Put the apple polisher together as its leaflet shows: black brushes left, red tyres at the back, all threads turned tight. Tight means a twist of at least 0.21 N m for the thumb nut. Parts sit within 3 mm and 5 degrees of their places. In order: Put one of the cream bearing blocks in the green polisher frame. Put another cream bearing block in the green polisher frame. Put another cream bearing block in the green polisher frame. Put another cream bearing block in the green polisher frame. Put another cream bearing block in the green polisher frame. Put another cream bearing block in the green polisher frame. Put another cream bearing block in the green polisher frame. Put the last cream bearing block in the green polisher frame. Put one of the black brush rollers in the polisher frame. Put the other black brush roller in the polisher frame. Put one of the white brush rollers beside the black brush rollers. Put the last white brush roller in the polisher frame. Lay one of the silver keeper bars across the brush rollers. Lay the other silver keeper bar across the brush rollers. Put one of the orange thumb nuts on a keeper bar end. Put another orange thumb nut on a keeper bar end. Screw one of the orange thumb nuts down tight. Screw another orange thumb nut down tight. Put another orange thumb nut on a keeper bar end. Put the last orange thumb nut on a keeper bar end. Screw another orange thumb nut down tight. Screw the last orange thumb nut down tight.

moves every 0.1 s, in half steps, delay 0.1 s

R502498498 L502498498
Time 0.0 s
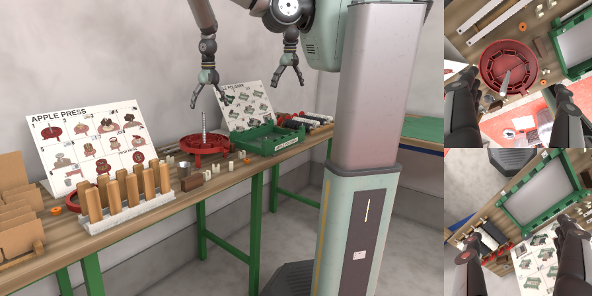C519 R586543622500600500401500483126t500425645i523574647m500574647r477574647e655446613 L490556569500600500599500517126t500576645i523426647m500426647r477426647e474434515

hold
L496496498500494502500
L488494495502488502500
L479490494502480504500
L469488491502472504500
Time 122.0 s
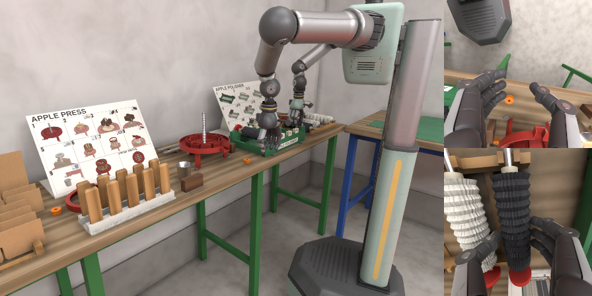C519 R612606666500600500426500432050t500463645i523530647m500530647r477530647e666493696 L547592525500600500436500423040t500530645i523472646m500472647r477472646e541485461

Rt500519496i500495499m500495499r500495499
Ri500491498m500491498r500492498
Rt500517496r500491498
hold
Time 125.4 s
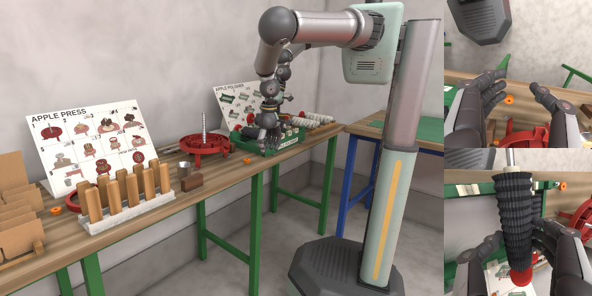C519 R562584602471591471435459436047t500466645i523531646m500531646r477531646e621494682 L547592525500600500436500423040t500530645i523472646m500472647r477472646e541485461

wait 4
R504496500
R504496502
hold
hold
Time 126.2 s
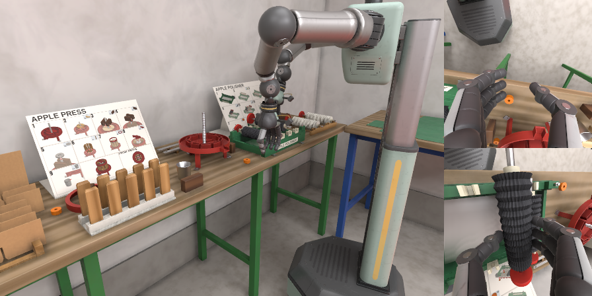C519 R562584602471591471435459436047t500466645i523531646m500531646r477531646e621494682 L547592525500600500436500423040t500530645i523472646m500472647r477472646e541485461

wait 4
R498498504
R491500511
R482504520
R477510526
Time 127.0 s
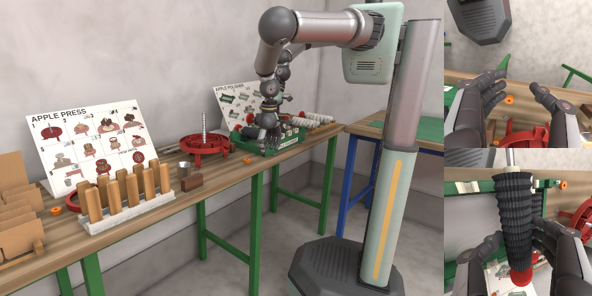C519 R561585603471591471435459436047t500466645i523531646m500531646r477531646e621494682 L547592525500600500436500423040t500530645i523472646m500472647r477472646e541485461

R482518522498502502500
R491526513
R497530506
R502530502
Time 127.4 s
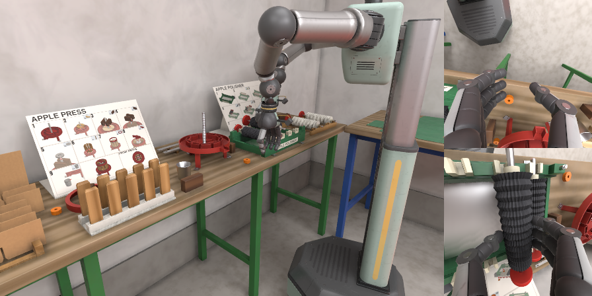C519 R556589608470591471435458437047t500466645i523531646m500531646r477531646e622497683 L547592525500600500436500423040t500530645i523472646m500472647r477472646e541485461

R502528500e493512493
R504524500
R502516500
R504512500
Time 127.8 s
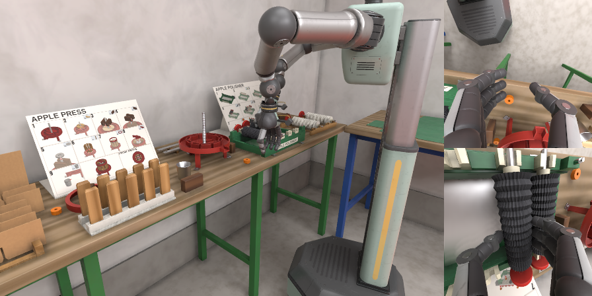C519 R556596608470591471435458436047t500466645i523531646m500531646r477531646e622500682 L547592525500600500436500423040t500530645i523472646m500472647r477472646e541485461

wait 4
R502498500
Rt500509498i500496499m500496499r500496499
Rt500499500i500499500m500499500r500499500
Ri500501500m500501500r500501500
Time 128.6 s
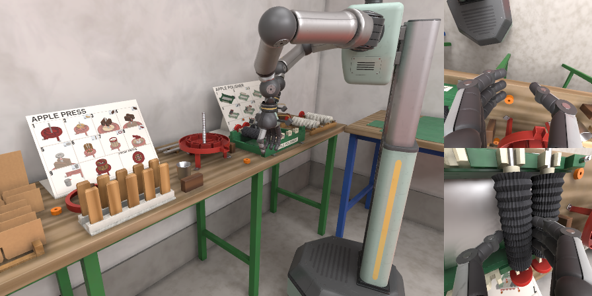C519 R556597608470591471435458437048t500466645i523531646m500531646r477531646e622501682 L547592525500600500436500423040t500530645i523472646m500472647r477472646e541485461

hold
R502496500t500500499i500501500m500501500r500501500
Rt500499500i500502500m500502500r500502500
R502490500t500497500i500503500m500503500r500503500
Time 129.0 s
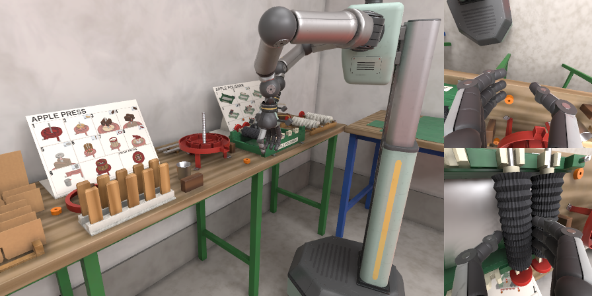C519 R556597608470591471435458437051t500464645i523533646m500533647r477533647e622501682 L547592525500600500436500423040t500530645i523472646m500472647r477472646e541485461

R504480500
R504462502
R508442505t500499500m500502500r500502500
R519436514502500498500t500501500i500501500
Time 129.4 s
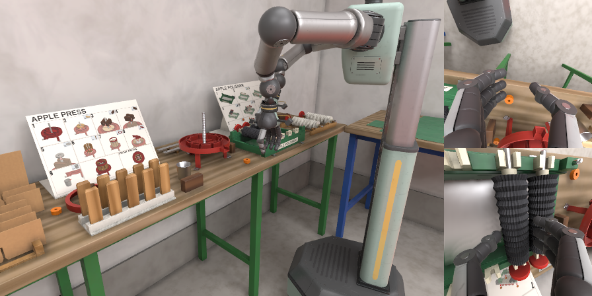C519 R556591608470591471435458437056t500462645i523535646m500535647r477535646e623497683 L547592525500600500436500423040t500530645i523472646m500472647r477472646e541485461

R535446530504500496500t500501500
R551464548505500494500e545464527
R570486564505500492500
R577502571505500492500
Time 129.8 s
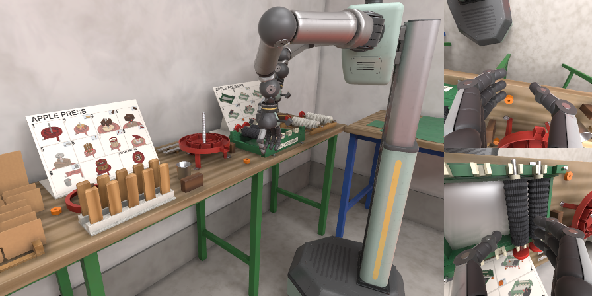C519 R563582614472592473434461436057t500462645i523536646m500536646r477536646e629491687 L547592525500600500436500423040t500530645i523472646m500472647r477472646e541485461

R582506575507500493500
R582508575507500493500
R582508575507502493500e588488522
R582508575507502493500
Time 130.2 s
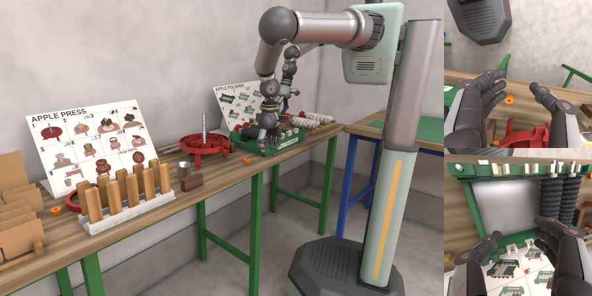C519 R579583631476594477432467434057t500462645i523536646m500536646r477536646e648489694 L547592526500600500436500423040t500530645i523472646m500472647r477472646e541485461

R580506575507500493500
R579506573507500491500
R580508575507500491500
R580508575507502493500
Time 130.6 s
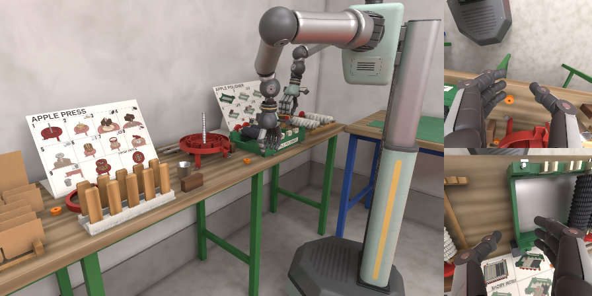C519 R596585647481597482430474433057t500462645i523536646m500536646r477536646e668488697 L547592526500600500436500423040t500530645i523472646m500472647r477472646e541485461

R581508573507502493500
R582508575509500491500
R578506575507500493500
R578506575507502493500
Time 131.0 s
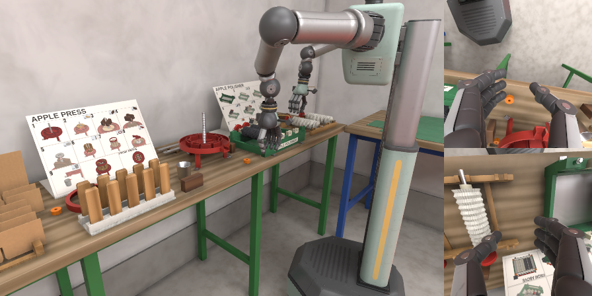C519 R614587664487598487429482432057t500462645i523536646m500536646r477536646e689489694 L547592526500600500436500423040t500530645i523472646m500472647r477472646e541485461

R581508573507502493500
R581508573509500491500
R579508573507500491500
R579508573507502493500
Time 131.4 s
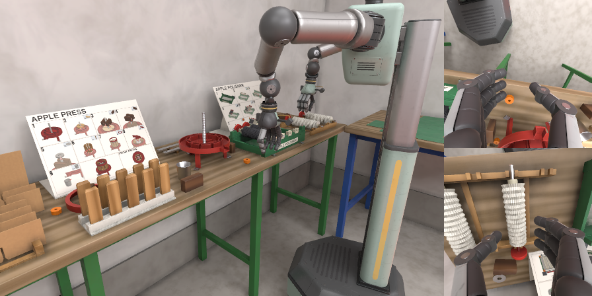C519 R633589683493599493427490432057t500462645i523536646m500536646r477536646e708490687 L547592526500600500436500423040t500530645i523472646m500472647r477472646e541485461

R580508575507502493500e545506473
R575508568507500493500e537510476
R566512561507500493500
R551512546507500495500
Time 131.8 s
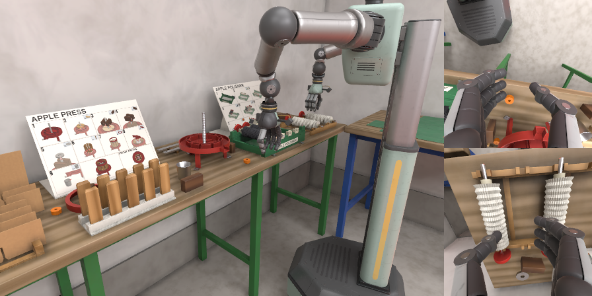C519 R649591699497600497426496432057t500462645i523536646m500536646r477536646e716491682 L547592526500600500436500423040t500530645i523472646m500472647r477472646e541485461

R535510528504502496500
R519504514
hold
hold
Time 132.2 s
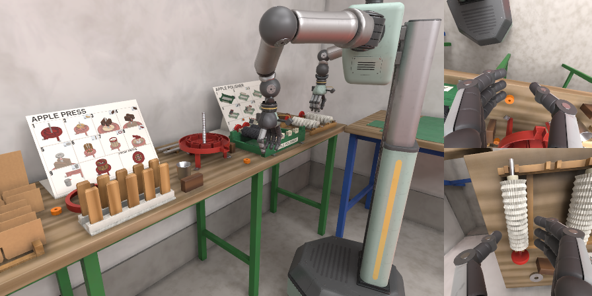C519 R656593705500600499426499433057t500462645i523536646m500536646r477536646e718491681 L547592526500600500436500423040t500530645i523472646m500472647r477472646e541485461

R500498498
hold
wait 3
R498498496
hold
